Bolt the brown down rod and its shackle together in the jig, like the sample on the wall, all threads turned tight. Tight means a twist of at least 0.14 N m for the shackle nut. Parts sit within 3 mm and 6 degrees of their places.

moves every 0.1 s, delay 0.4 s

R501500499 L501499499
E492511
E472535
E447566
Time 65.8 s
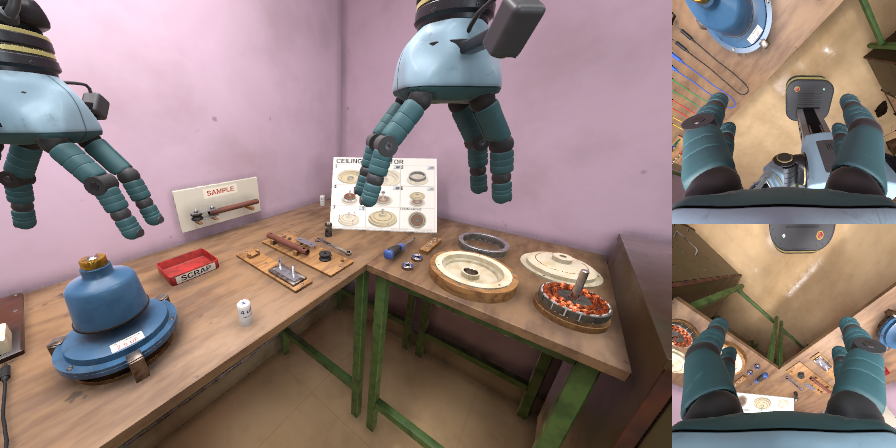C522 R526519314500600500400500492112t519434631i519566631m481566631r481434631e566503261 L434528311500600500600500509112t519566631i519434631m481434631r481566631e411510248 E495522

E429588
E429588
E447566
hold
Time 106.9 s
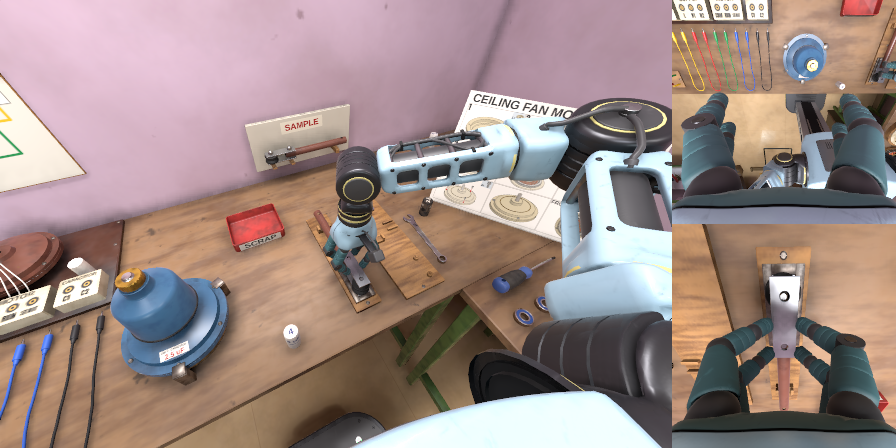C548 R510618328500600500410500456020t519482630i519519631m481519630r481482630e584546318 L410518284500600500590500543112t519566631i519434631m481434631r481566631e409500217 E475547

hold
hold
hold
R501500499t500510496i500482493m500483494r500516494
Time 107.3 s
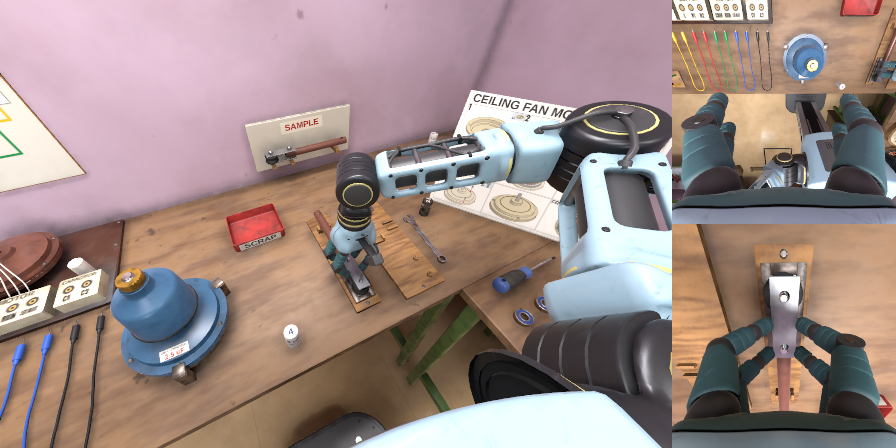C548 R510620328500600500410500456020t519482630i519519631m481519630r481482630e583546319 L410518284500600500590500543112t519566631i519434631m481434631r481566631e409500217 E475547

Rt500505499i500492498m500492498r500507498
Rt500499500i500501500m500501500r500499500
Rt500497500i500503500m500503500r500497500
Rt500496500i500504500m500504500r500496500
Rt500493500i500507500m500507500r500493500
Ri500505500m500505500
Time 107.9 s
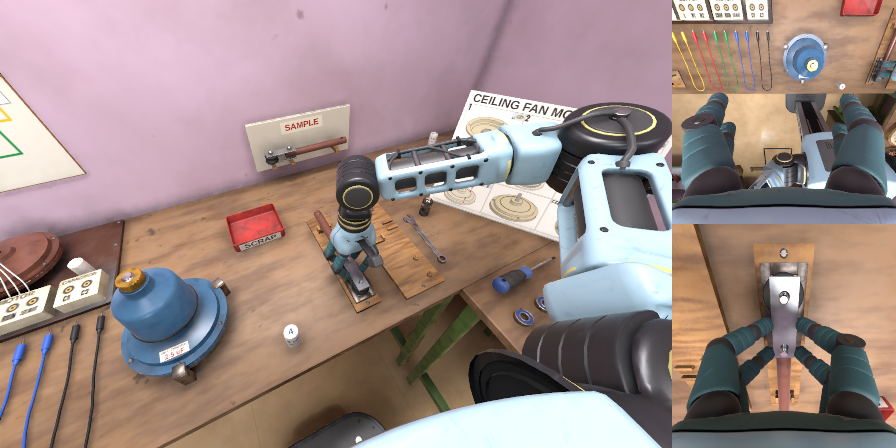C548 R510621328500600500410500456021t519482631i519519631m481519631r481481630e583547319 L410518284500600500590500543112t519566631i519434631m481434631r481566631e409500217 E475547

hold
hold
hold
R500485500
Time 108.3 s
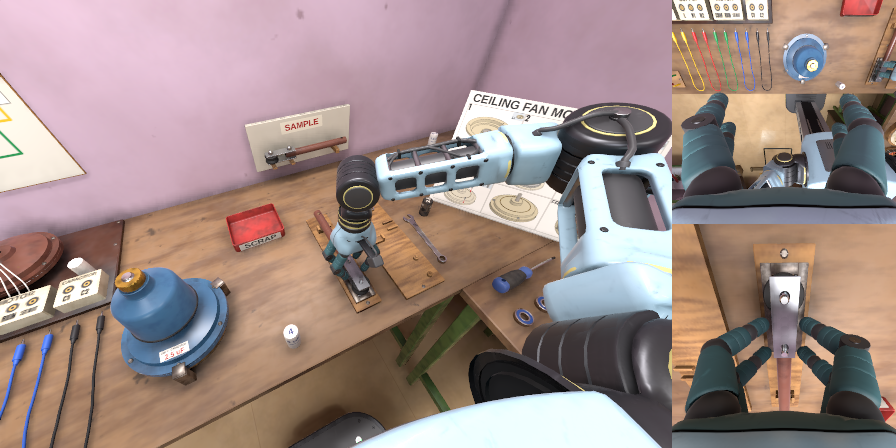C548 R510621328500600500410500456033t519476631i519525631m481525631r481476631e583547319 L410518284500600500590500543112t519566631i519434631m481434631r481566631e409500217 E475547

R501471502500502500500e504488496
R504460513500513500500
R508458524500527500500
R511468531500539500500
R511481532500544500500
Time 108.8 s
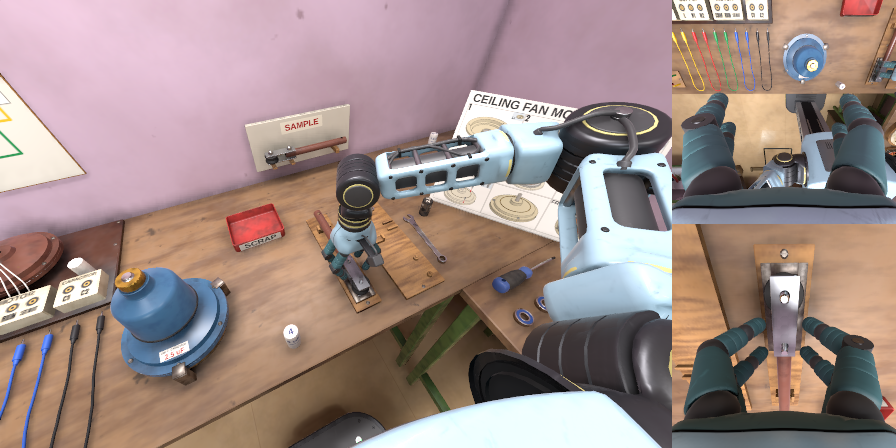C548 R510619328500600500410500456037t519473631i519527631m481527631r481473631e584546319 L410518284500600500590500543112t519566631i519434631m481434631r481566631e409500217 E475547

R509491523500535499500
hold
hold
R501499500500503500500
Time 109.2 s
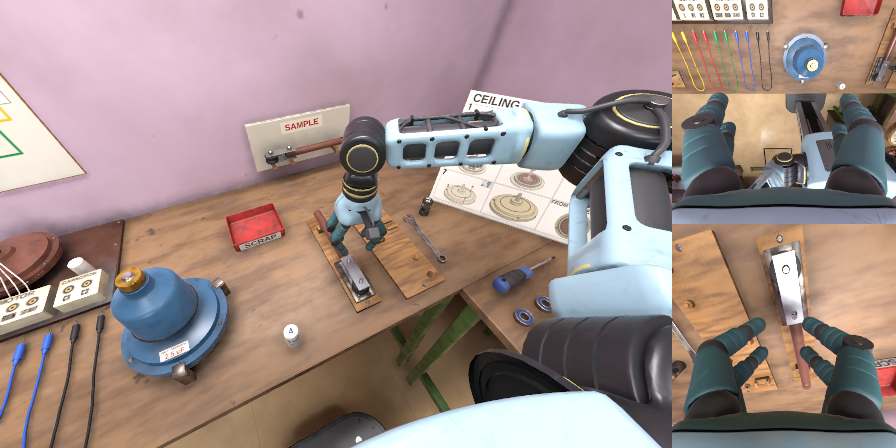C548 R512607336500600500401500488037t519473631i519527631m481527631r481473631e586542317 L409517284500600500590500543112t519566631i519434631m481434631r481566631e409500217 E475547

hold
R500500499
Rt500499500m500501500
Rt500494502i500506502m500506502r500494502
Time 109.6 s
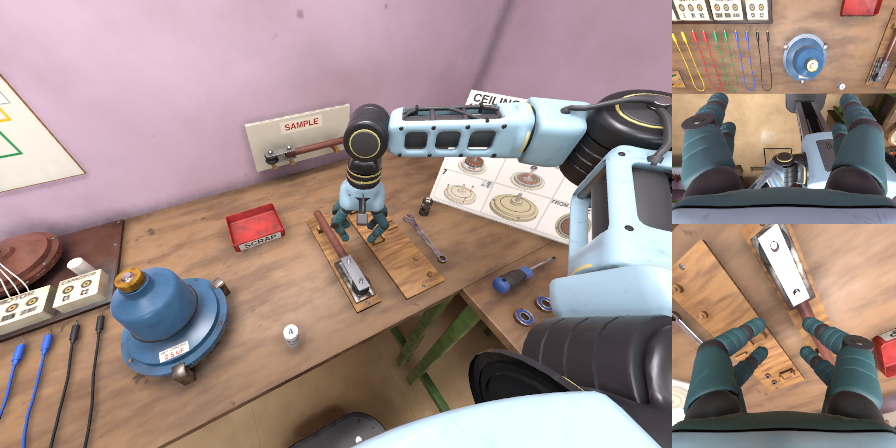C548 R514606339500600500400500506037t519473631i519527631m481527631r481473631e586543316 L410517284500600500590500543112t519566631i519434631m481434631r481566631e409500217 E475547

Rt500481503i500519503m500519503r500482503
Rt500473502i500531502m500528502r500469502
Rt500469498i500533498m500530499r500470499
Rt500478497m500524497r500476497
hold
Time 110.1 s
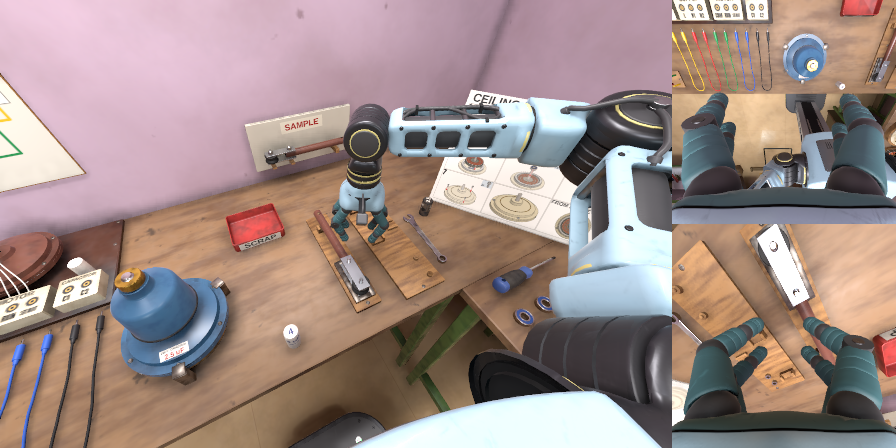C548 R514606339500600500400500507044t519470632i519530632m481530632r481470632e586543316 L410517284500600500590500543112t519566631i519434631m481434631r481566631e409500217 E475547

hold
hold
R504502506501511500500t500506500i500494500m500494500r500506500e499498500
R509505514501522500500t500512500i500488500m500488500r500512500e501498499
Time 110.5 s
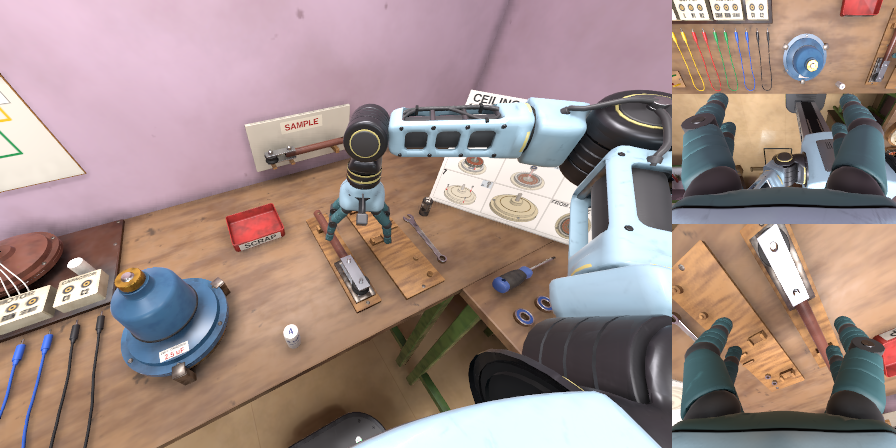C548 R514606339500600500400500507110t518436632i519563632m481561632r481438632e586543316 L410517284500600500590500543112t519566631i519434631m481434631r481566631e409500217 E475547

R514509523502534499500t500512500i500488500m500488500r500512500
R517511530502541499500t500511500i500489500m500489500r500511500
R519514535502547499500t500511499i500489500m500489500r500511500
R521515538502551499500t500511494i500489496m500489495r500511496
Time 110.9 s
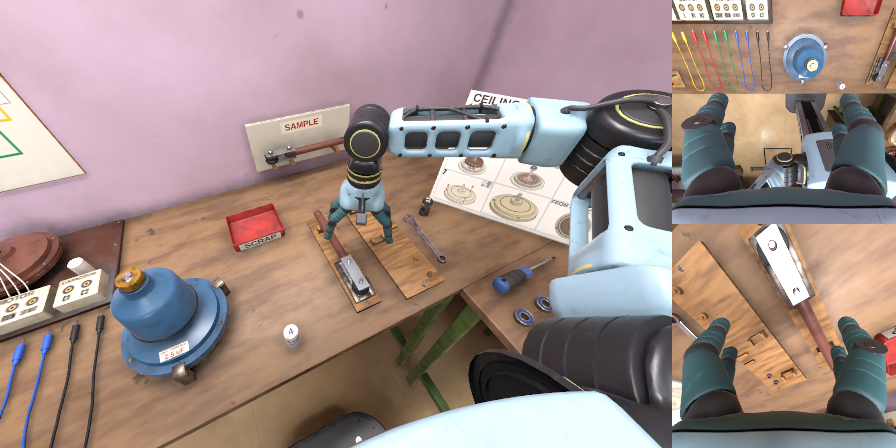C548 R514607341500600500401500515103t518441631i519560632m481560631r481440632e586542316 L410518284500600500590500543112t519566631i519434631m481434631r481566631e409500217 E475547

R521516539502554498500t500512487i500489490m500489490r500511491
R521516539502556498500t500516483i500485484m500484483r500515484e492503505
R520517538502557497500t500514486i500485484m500485484r500515484
R519517538502557497500t500510490i500488487m500488488r500512487
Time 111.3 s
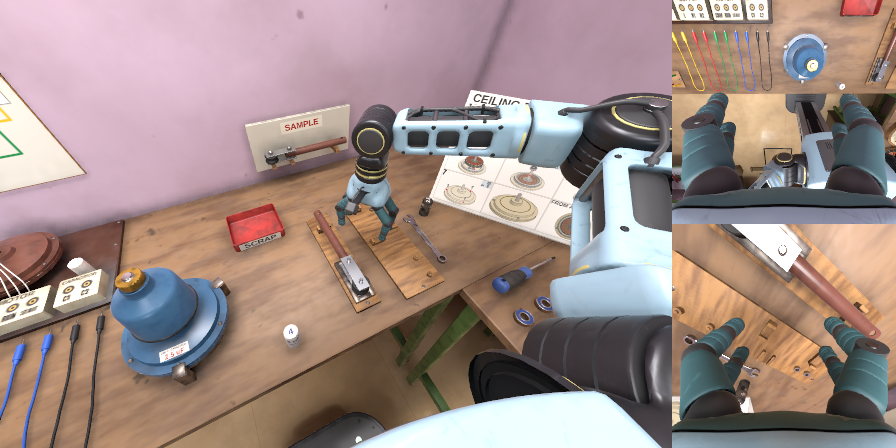C548 R519611350501600501415500552078t518453631i519548631m481548631r481452631e587543316 L410518284500600500590500543112t519566631i519434631m481434631r481566631e409500217 E475547

R517516536502557497500t500509495i500492491m500491492r500509491
R515515533501555497500t500509498i500492495m500492496r500508495
R512513528501553497500t500503499i500491497m500492497r500509497e480504509
R509511523501549497500t500504499i500497499m500498499r500502499
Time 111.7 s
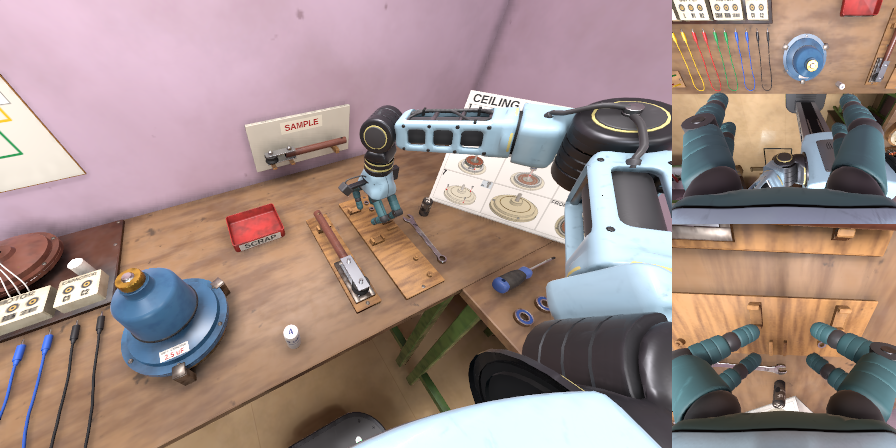C548 R526617364504600500466501594040t519473612i519529614m481529614r481471614e584545318 L410518284500600500590500543112t519566631i519434631m481434631r481566631e409500217 E475547

R506509517501545497500t500501499i500499499m500499499r500501499
R503506512501539498500t500504498i500498498m500497498r500503498
R501503506500527499500t500501500i500497500m500497500r500503500
Rt500501500i500497499m500497499r500503499
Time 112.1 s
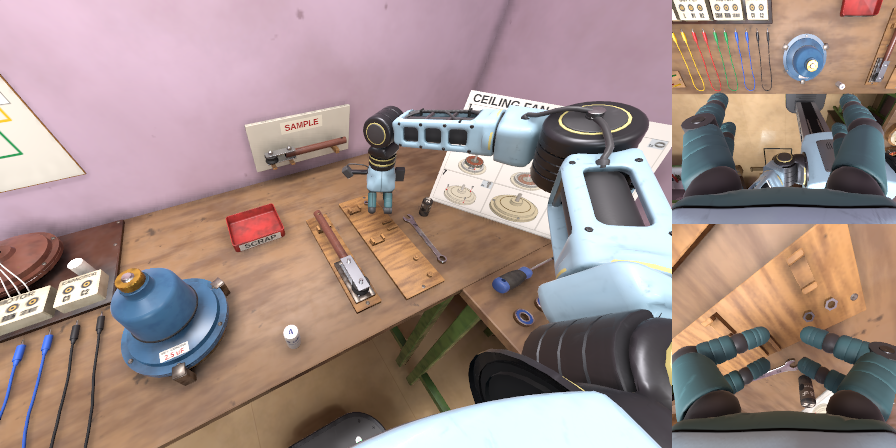C548 R530621373507600497523501597024t519480609i519520609m481521609r481479609e578547321 L410518284500600500590500543112t519566631i519434631m481434631r481566631e409500216 E475547

R500500500t500499501i500499501m500499501r500501501
hold
Ri500500501
hold
